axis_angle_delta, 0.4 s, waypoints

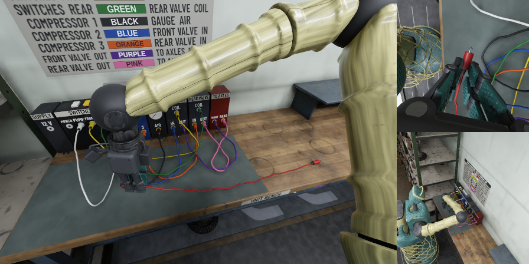R 409 143 114, 0 8 -100, 100 -9 -1, 13. Head -4 39. Camera 136 -6 499, 78 -5 -62, -7 -100 0

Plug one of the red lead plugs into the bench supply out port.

position: 1.3 14.4 2.7; rotation: 0.07 0.18 -0.98 16.9; gripper: 0.0
